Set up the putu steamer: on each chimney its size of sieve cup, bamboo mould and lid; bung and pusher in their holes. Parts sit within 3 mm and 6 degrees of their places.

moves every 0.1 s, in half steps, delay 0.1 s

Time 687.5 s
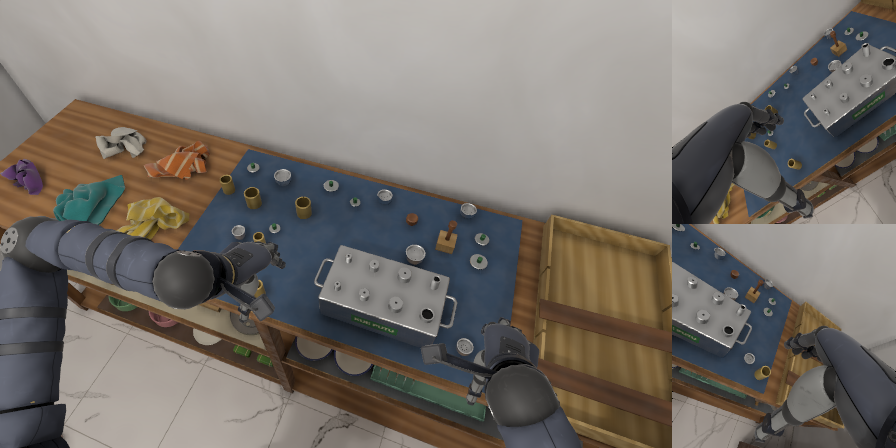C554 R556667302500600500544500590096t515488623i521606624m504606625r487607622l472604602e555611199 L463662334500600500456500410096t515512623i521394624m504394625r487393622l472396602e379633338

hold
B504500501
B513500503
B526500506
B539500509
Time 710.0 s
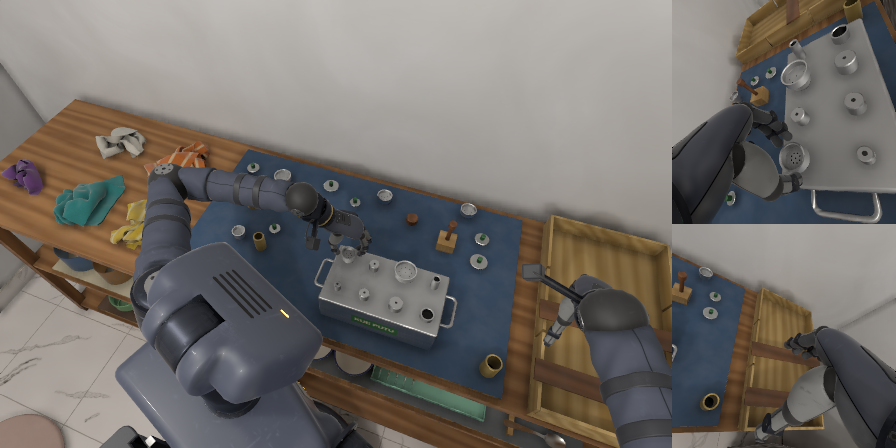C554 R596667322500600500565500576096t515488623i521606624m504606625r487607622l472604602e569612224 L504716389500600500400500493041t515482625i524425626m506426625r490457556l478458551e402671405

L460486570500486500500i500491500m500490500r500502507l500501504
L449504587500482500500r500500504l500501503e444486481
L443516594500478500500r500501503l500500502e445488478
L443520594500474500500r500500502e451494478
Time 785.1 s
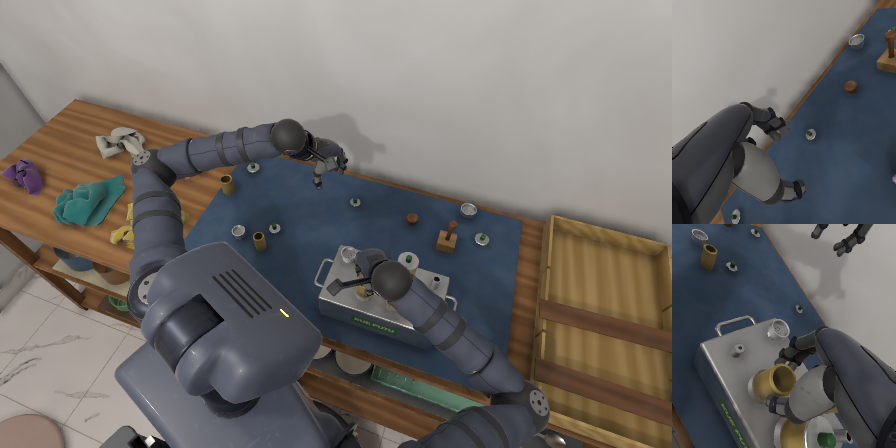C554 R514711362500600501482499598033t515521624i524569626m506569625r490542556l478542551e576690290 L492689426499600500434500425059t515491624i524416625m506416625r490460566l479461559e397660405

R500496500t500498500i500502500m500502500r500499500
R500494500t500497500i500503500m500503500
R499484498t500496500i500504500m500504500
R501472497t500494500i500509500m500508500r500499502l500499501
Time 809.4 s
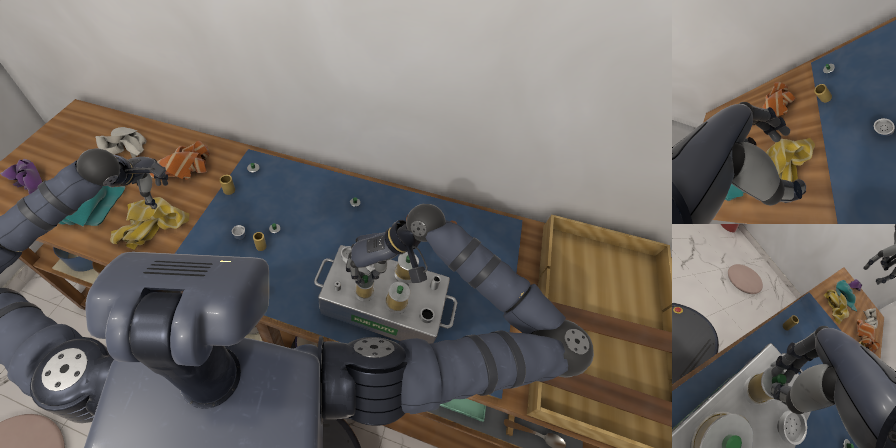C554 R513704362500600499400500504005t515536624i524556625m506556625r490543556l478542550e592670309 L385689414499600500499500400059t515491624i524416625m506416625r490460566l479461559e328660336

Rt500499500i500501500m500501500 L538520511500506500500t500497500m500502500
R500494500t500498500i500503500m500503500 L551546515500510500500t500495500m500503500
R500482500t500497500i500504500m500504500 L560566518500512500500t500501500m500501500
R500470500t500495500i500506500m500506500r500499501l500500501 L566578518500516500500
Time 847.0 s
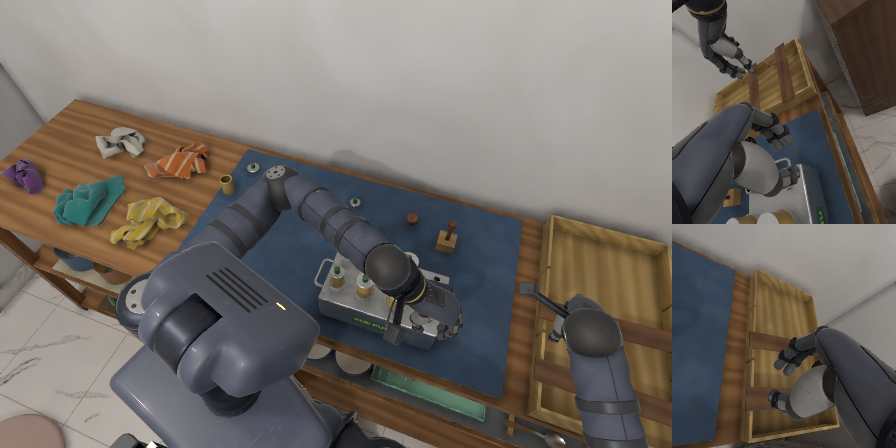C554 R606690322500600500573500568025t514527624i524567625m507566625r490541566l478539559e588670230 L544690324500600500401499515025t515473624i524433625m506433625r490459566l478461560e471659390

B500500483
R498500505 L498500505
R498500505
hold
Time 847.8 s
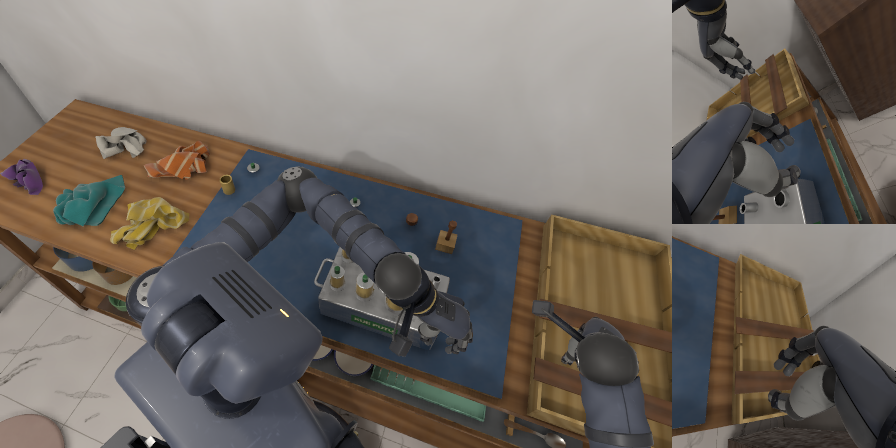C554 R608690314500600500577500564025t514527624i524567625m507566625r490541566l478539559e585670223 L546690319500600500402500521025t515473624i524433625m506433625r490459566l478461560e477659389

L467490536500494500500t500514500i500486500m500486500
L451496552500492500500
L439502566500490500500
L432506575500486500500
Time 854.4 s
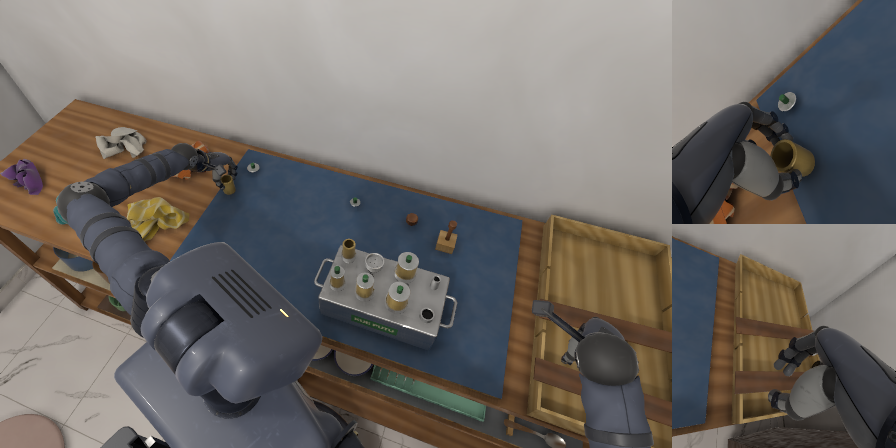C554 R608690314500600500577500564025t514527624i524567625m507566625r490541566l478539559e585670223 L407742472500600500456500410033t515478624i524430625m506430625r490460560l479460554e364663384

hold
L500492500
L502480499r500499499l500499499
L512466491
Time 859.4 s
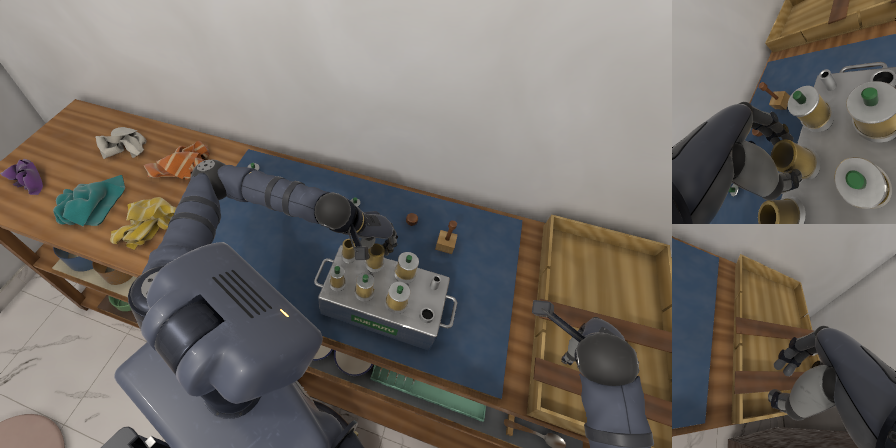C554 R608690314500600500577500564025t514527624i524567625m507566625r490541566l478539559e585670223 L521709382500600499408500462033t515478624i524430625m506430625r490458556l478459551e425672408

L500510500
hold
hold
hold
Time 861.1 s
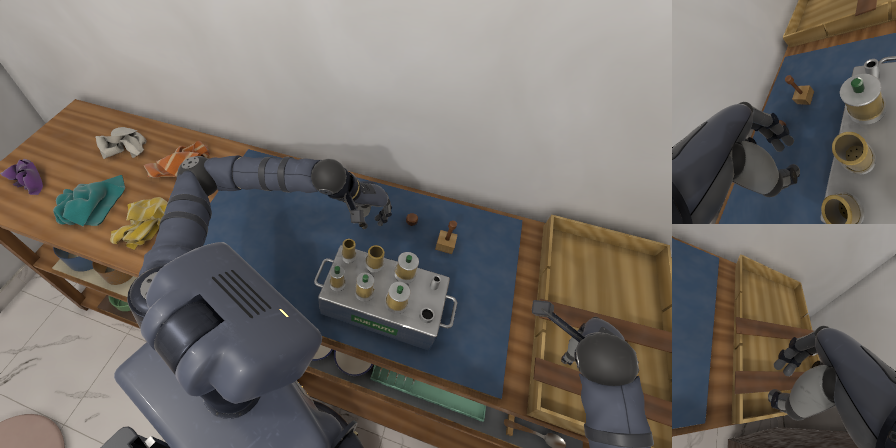C554 R608690314500600500577500564025t514527624i524567625m507566625r490541566l478539559e585670223 L518703403500600500408500460025t515473624i524433625m506432625r490460565l479461559e418669408

L488542592500496500500t500501500e480508497
L489546590500496500500
L489548590502496499500
L488552588502496499500
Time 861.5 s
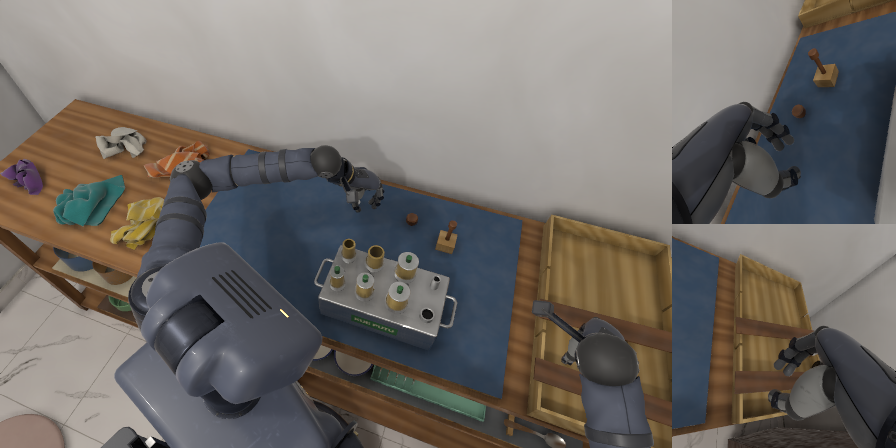C554 R608690314500600500577500564025t514527624i524567625m507566625r490541566l478539559e585670223 L516713423500600499409500458028t515475624i524432626m506432625r490460566l478461559e414672407

L488554588502494499500
L489556585
L490556581500496500500
L491556574
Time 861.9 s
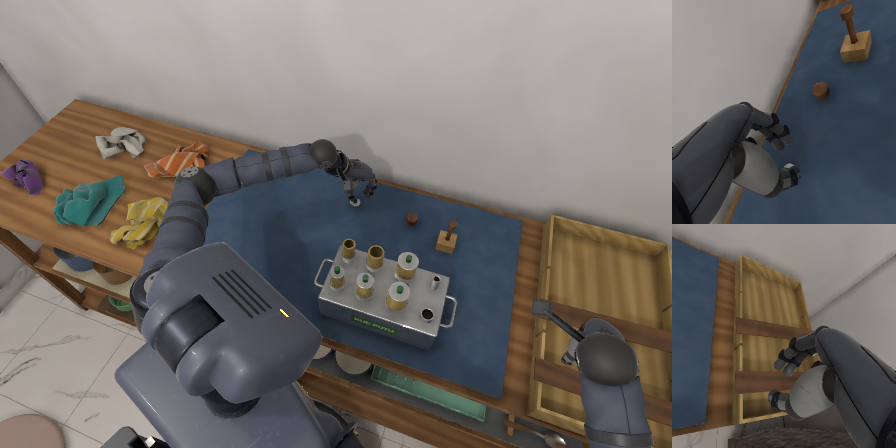C554 R608690314500600500577500564025t514527624i524567625m507566625r490541566l478539559e585670223 L513725442500600500411500455028t515475624i524432626m506432625r490460566l478461559e415676407

L492556565502498499500
L495550549
L496542534502498499500
L498528518
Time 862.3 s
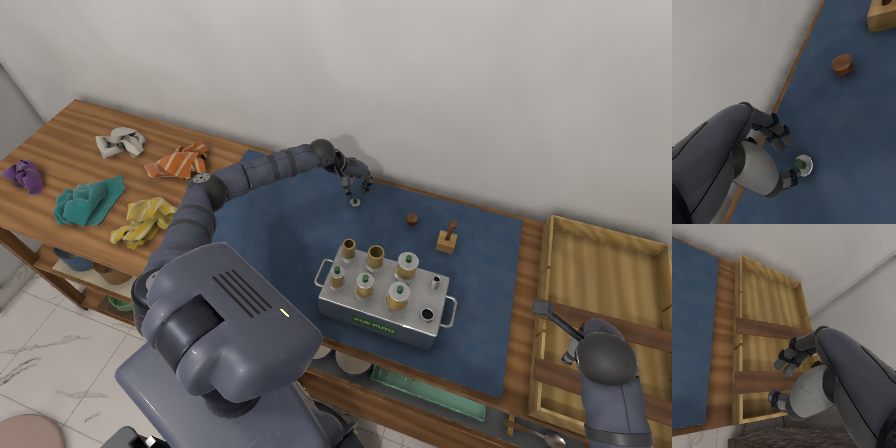C554 R608690314500600500577500564025t514527624i524567625m507566625r490541566l478539559e585670223 L512737455500600500411500454028t515475624i524432626m506432625r490460566l478461559e420681406

L500518506
L500510500
hold
hold
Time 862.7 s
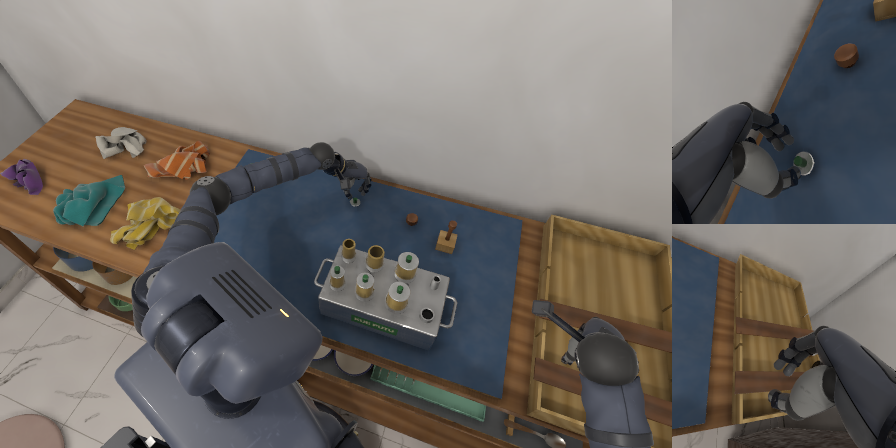C554 R608690314500600500577500564025t514527624i524567625m507566625r490541566l478539559e585670223 L511740456500600500412500453028t515475624i524432626m506432625r490460566l478461559e422683406

L500498500
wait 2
L500508500
L497516499t500498500i500502500m500503500e500500500
L497524499t500496499i499503499m500502499
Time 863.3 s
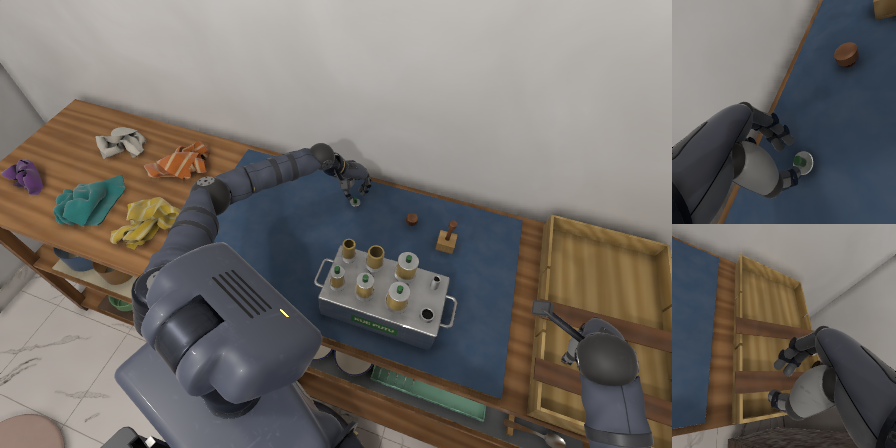C554 R608690314500600500577500564025t514527624i524567625m507566625r490541566l478539559e585670223 L511741456500600500412500453028t515475624i524432626m506432625r490460566l478461559e422683406

L497526499t500498500i500505500m500503500
L499524498t500497500i500506500m500505500
L500514500
L500508500t500497501i500506500m500505500
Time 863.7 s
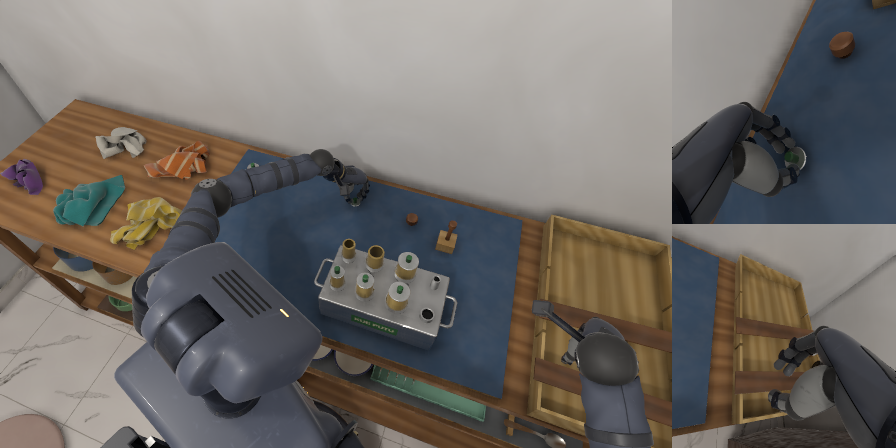C554 R608690314500600500577500564025t514527624i524567625m507566625r490541566l478539559e585670223 L511746456500600500412500453019t515471624i524438626m506436625r490460566l478461559e422685405

Lt500497501i500506500m500505500
L500502500t499496500i500506500m500505500
L500502500t499494500i500506500m500505500
Lt500494500i500506500m500505500
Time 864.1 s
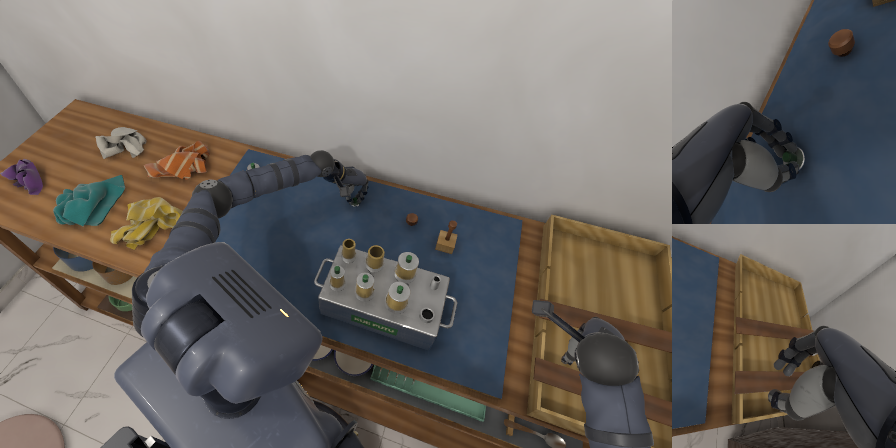C554 R608690314500600500577500564025t514527624i524567625m507566625r490541566l478539559e585670223 L511747456500600500412500453009t515468625i524444626m506442625r490460566l478461559e422685405

Lt500499500i499502500m500501500
Lt501494498i499503498m500502499
Lt501490496i498505497m499504497r500500497l501500498
Lt502487496i499503498
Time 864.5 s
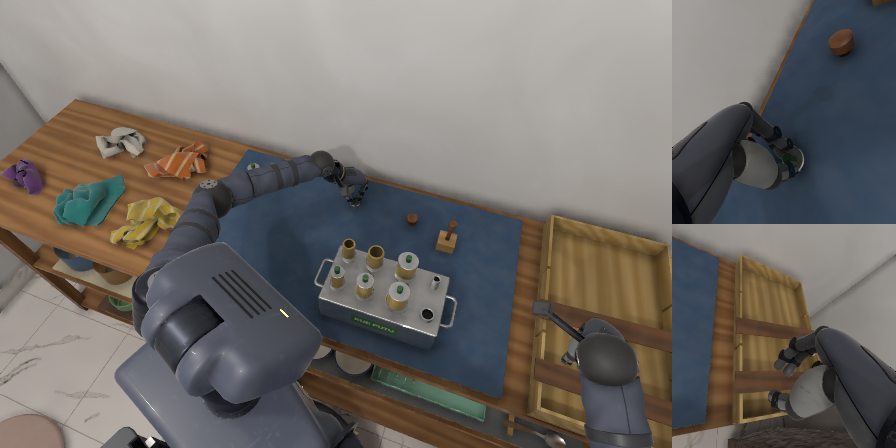C554 R608690314500600500577500564025t514527624i524567625m507566625r490541566l478539559e585670223 L511747456500600500412500453006t514468625i524448626m506444626r490460566l478461559e422686405

Lt502490497i500501499r500500497l501500497
Lt501495499i500499500m500501499r500499500l500500499
Lt500501500m501500500r500500502l500500502
Lt500502500i500498500m501499500l500500502
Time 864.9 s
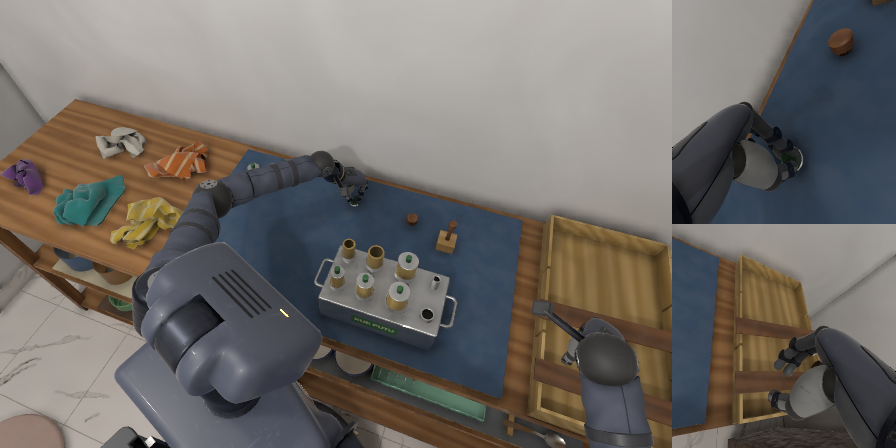C554 R608690314500600500577500564025t514527624i524567625m507566625r490541566l478539559e585670223 L511748456500600500412500453005t514467625i523449626m506444625r490459563l479461557e422686405

Lt501503500i501494502m500497501
Lt501503500i501492502m500496500
Lt501506499i500486500m500492500
Lt501507500i500484500m500491500r500500501l500500501
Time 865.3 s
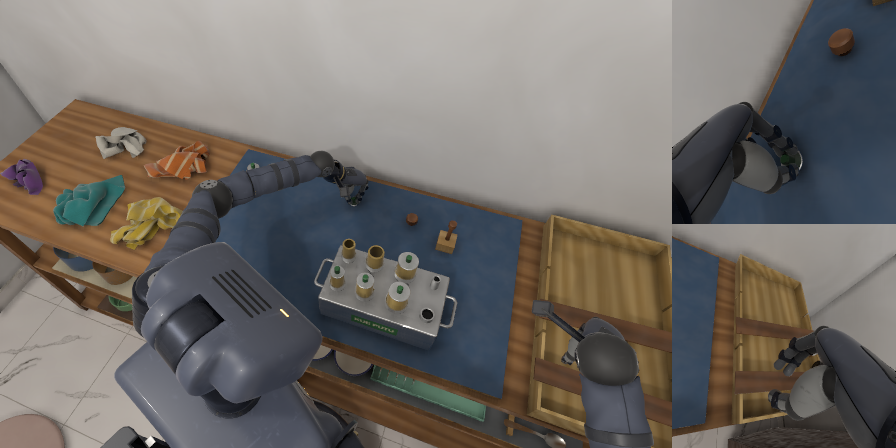C554 R608690314500600500577500564025t514527624i524567625m507566625r490541566l478539559e585670223 L511748456500600500412500453013t514471625i524446627m506440625r490460565l479461559e422686405

Lt500503500i500487499
Li500493499m500496500
Lt500499500
Li500500499
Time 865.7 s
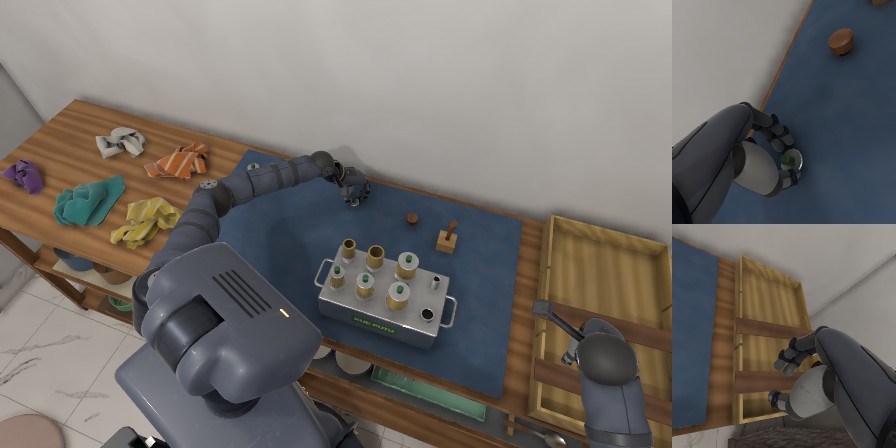C554 R608690314500600500577500564025t514527624i524567625m507566625r490541566l478539559e585670223 L511748456500600500412500453028t515475625i523432626m506432625r490460566l479461559e422686405

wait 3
L500492500
L500478500
L500464500
L499454498
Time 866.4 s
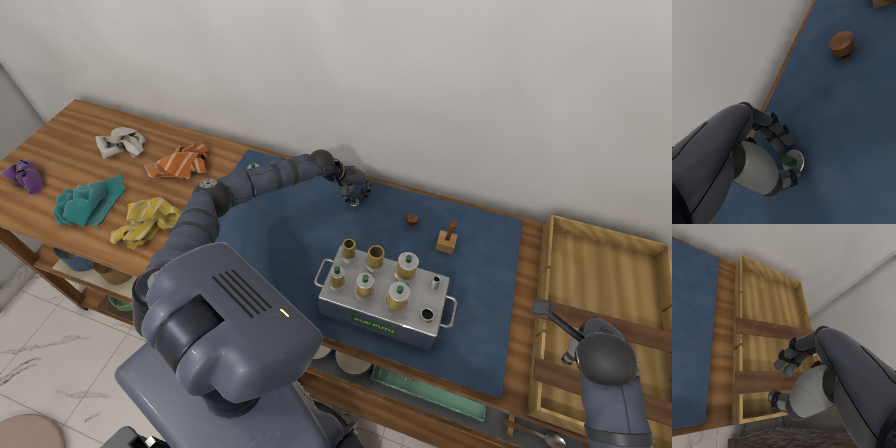C554 R608690314500600500577500564025t514527624i524567625m507566625r490541566l478539559e585670223 L511745456500600500412500453028t515475625i523432625m506432625r490460566l479461559e422685405

L497458499
L500470500
L500484500
hold
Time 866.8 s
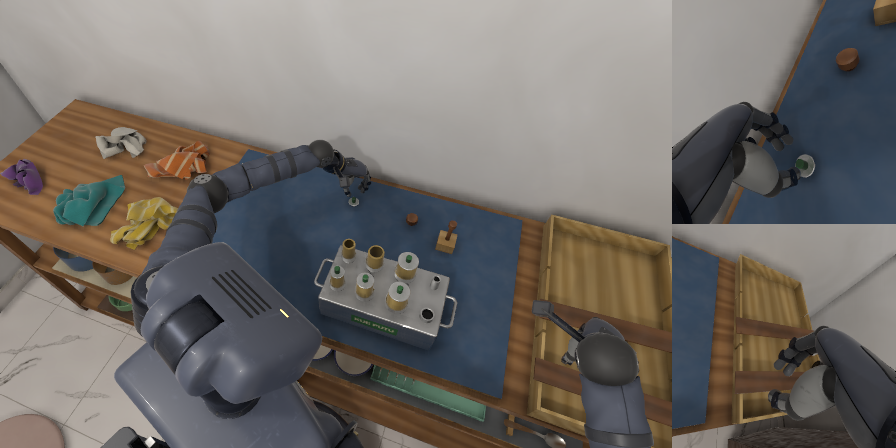C554 R608690314500600500577500564025t514527624i524567625m507566625r490541566l478539559e585670223 L511737456500600501412501453028t515475625i523432625m506432625r490460566l479461559e421682406

hold
hold
L498498501
L497500503
L495510504
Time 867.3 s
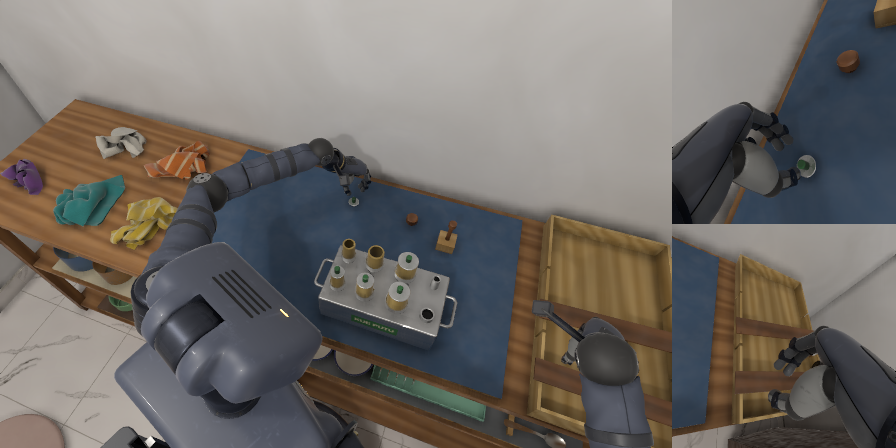C554 R608690314500600500577500564025t514527624i524567625m507566625r490541566l478539559e585670223 L511736456500600500412500453028t515475625i523432625m506432625r490460566l479461559e420681406

L495522504
L499520503
L500514500
hold
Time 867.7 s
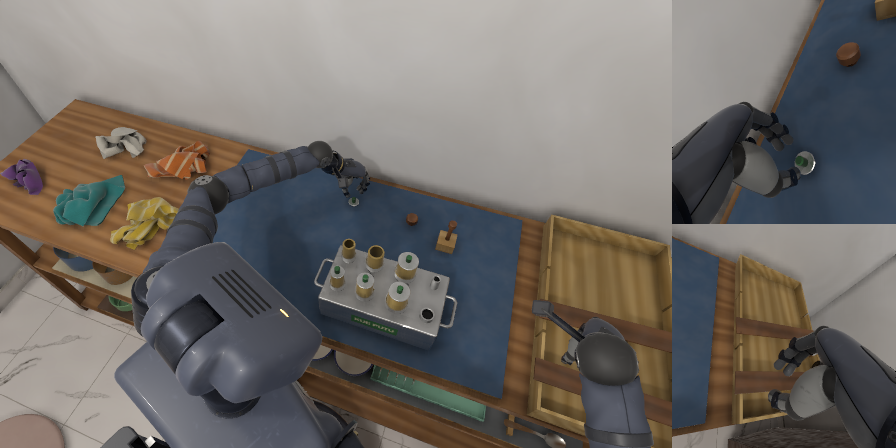C554 R608690314500600500577500564025t514527624i524567625m507566625r490541566l478539559e585670223 L510740457500600500412500453028t515475625i523432625m506432625r490460566l479461559e421683406

hold
hold
hold
L500508500
L499516498t500497500i500503500m500502500
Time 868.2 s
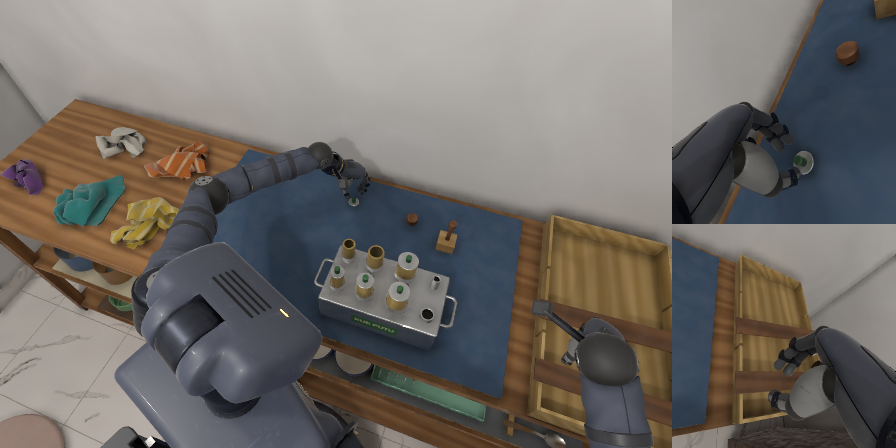C554 R608690314500600500577500564025t514527624i524567625m507566625r490541566l478539559e585670223 L510740457500600500412500453028t515475625i523432625m506432625r490460566l479461559e421683406

L499524498t501495499i500501500
L499528498t500496500i500502500m500503500
L499524498t500495500i500504500m500505500e504502500
L498514501m500505500
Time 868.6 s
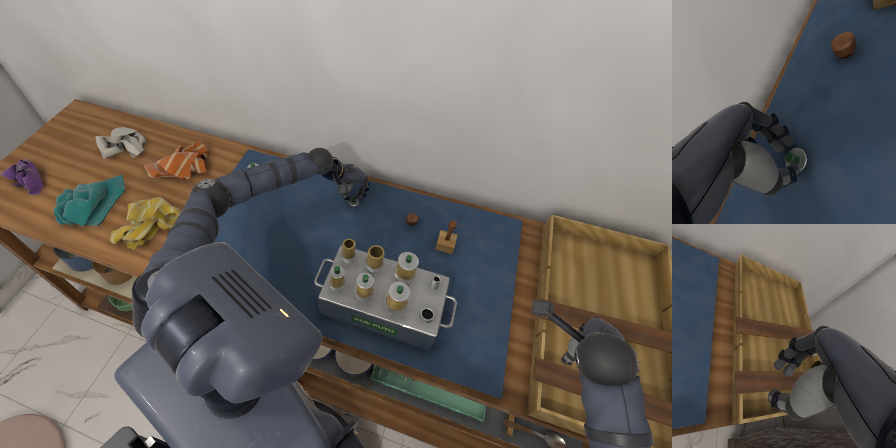C554 R608690314500600500577500564025t514527624i524567625m507566625r490541566l478539559e585670223 L510746456500600500412500453022t515471624i523434625m506434625r490460566l479461559e421685405

L499506503t500496500i500504500m500505500
Lt500496500i500505500m500505500
L500502500t500496500m500505500
L500502500t500496500i500505500m500505500
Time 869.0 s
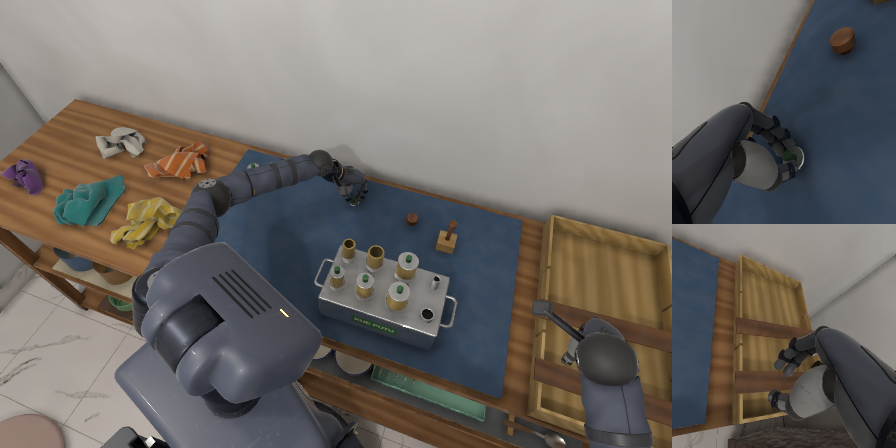C554 R608690314500600500577500564025t514527624i524567625m507566625r490541566l478539559e585670223 L510747457500600500412500453011t515466624i523439625m506441625r490460566l479461559e422685405

L500502500i500505500m500505500
Lt500500499i500505500m500500499
Lt500497499i500501500m500501499
Lt501492498i499502499m500503498r500500499l500500499
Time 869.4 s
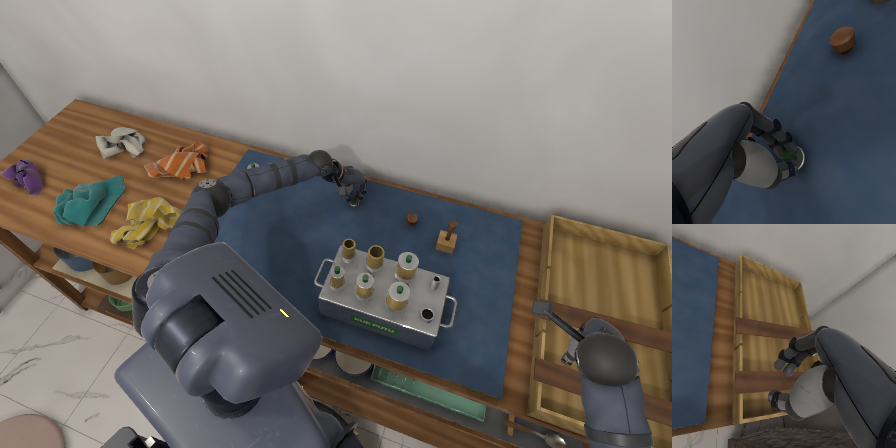C554 R608690314500600500577500564025t514527624i524567625m507566625r490541566l478539559e585670223 L510747457500600500412500453008t515466625i524444626m506443625r490460566l479461559e422685405

L499498498t501489497i499502498m500505498r500500497l501500497
L499486498i499503498
L499468498498500501500i499504498r500500497
L500448487498502501500t500492498r500500497l500500498
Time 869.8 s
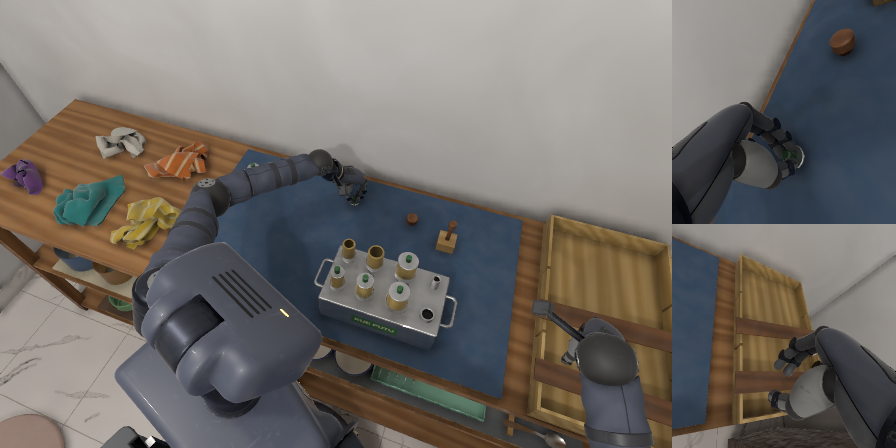C554 R608690314500600500577500564025t514527624i524567625m507566625r490541566l478539559e585670223 L510745456500600500412500453006t515464624i524442625m507443625r490460563l479461557e421685405

L498432473500504500500l500500498
L495422453500508500500r500500497l500500498
L494420432500510500500t501491497m499505498r500500497l501499498
L494424421500512500500t501489497i499505499m499506498l501499498
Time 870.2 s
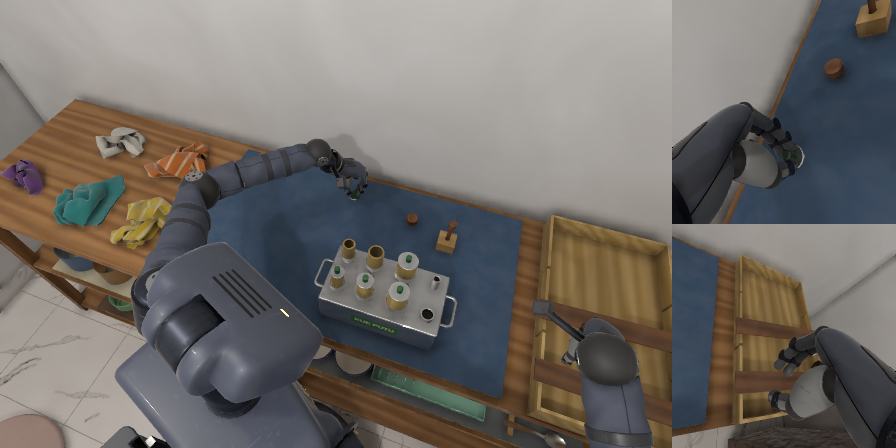C554 R608690314500600500577500564025t514527624i524567625m507566625r490541566l478539559e585670223 L509731449500600500410500457006t515464624i523443625m507443625r490460560l479461555e416679406

L494430415498512501500t501488496i499506498r500499498l500499498
L493434413498514501500r500499498l500499498e470470500
L494438408498514501500
L493442407498514501500m500506497r500499499l500499499
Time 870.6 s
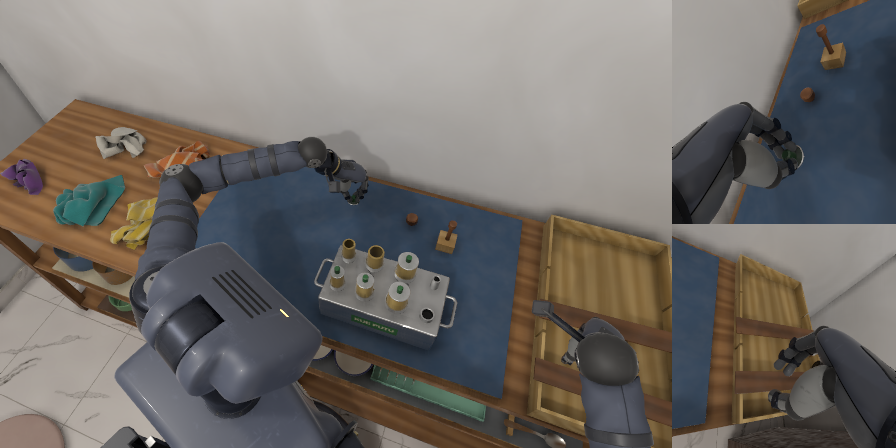C554 R608690314500600500577500564025t514527624i524567625m507566625r490541566l478539559e585670223 L508715430500600501406500466005t515463624i524443625m506444625r490459557l479459552e408673406

L492446405498514501500
L493448402498514501500
L493452400498514501500r499499499
L492460405498512501500
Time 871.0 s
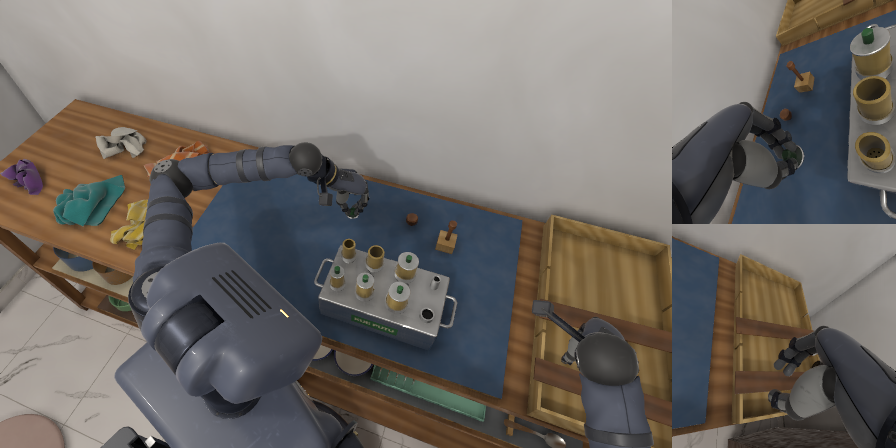C554 R608690314500600500577500564025t514527624i524567625m507566625r490541566l478539559e585671223 L506703409500600501403500475005t515464624i524443625m506444625r490458557l478458551e404669406

L493468413498508501500
L494484427498506501500e505486502
L496498444498504501500
L498508467
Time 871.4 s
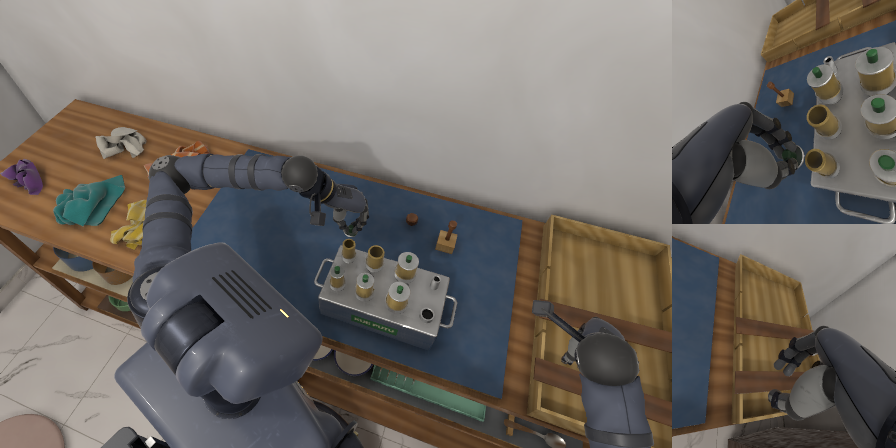C554 R608690314500600500577500564025t514527624i524567625m507566625r490541566l478539559e585670223 L505698392500600500402500481005t516464624i524443625m506444625r490458556l478458551e404667406

L500514487498502501500t500491497i499505498m500505498r500499499
Lt499492498i499505499
Li499504499m500504499r500499500
L499500498
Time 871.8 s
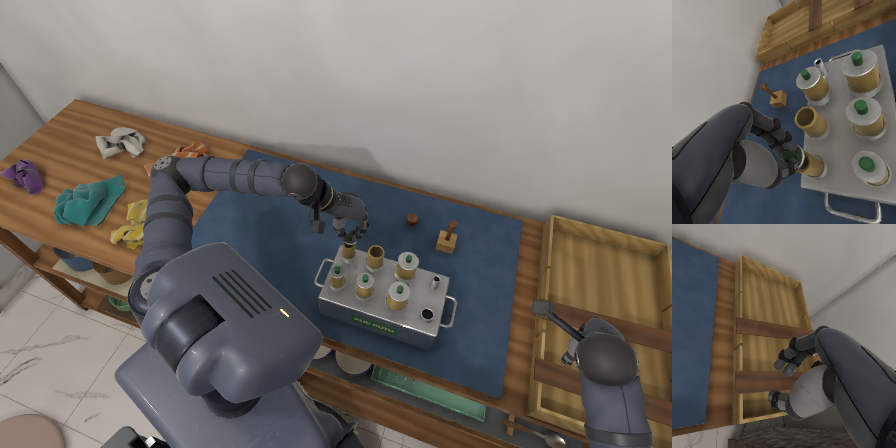C554 R608690314500600500577500564025t514527624i524567625m507566625r490541566l478539559e585670223 L505700389500600499402500482006t515464625i524443625m506444625r490457556l478458551e405667406

hold
hold
L497504499
L495508498
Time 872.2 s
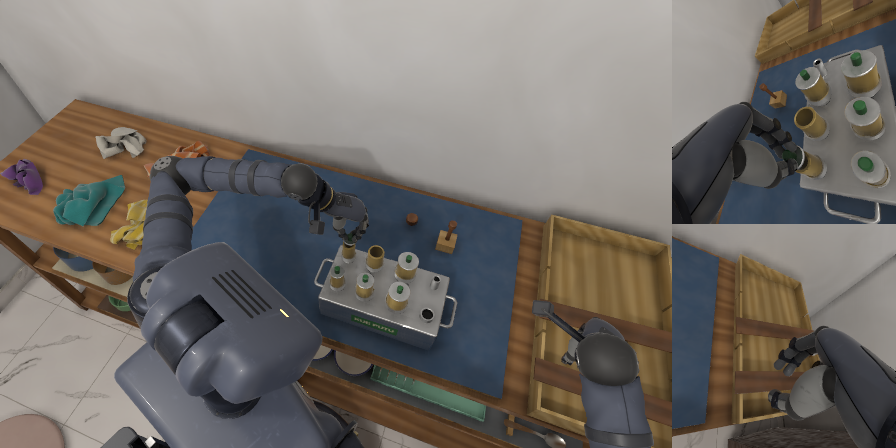C554 R608690314500600500577500564025t514527624i524567625m507566625r490541566l478539559e585670223 L505700388500600499402500482006t515464625i524443625m506443626r490457556l478458551e405667406

L497508499
L500508500
L500510500
L500512500
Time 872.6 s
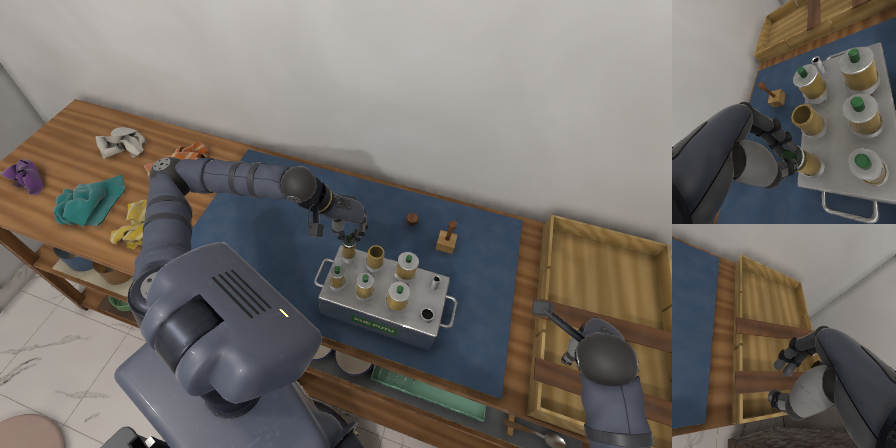C554 R608690314500600500577500564025t514527624i524567625m507566625r490541566l478539559e585670223 L504702388500600499402500482006t515464625i524443625m506443626r490457556l478458551e404668406

L500512500
L498510501
hold
hold
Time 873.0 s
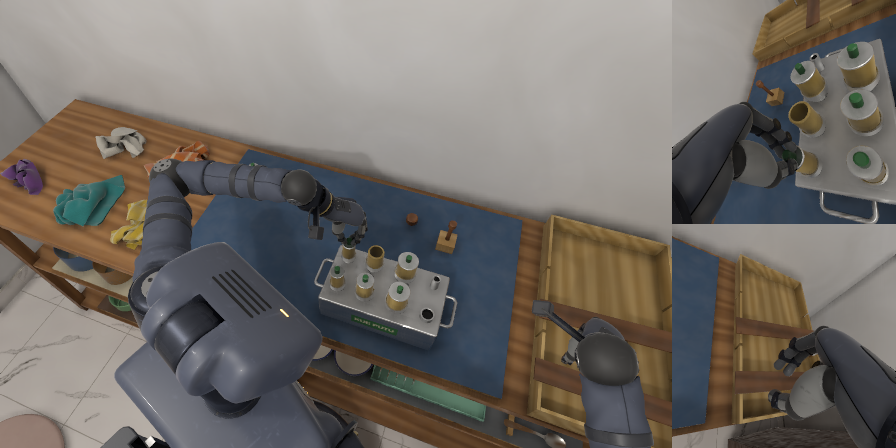C554 R608690314500600500577500564025t514527624i524567625m507566625r490541566l478539559e585670223 L504704388500600499402500482006t515464625i524443625m506444626r490457556l478458551e404669406

hold
L500500500t501493498i500503499
Lt500498499i500501499m500501499
L500498500t500501500i500499500m500499500
L500494500t500502500i499498500m500498500
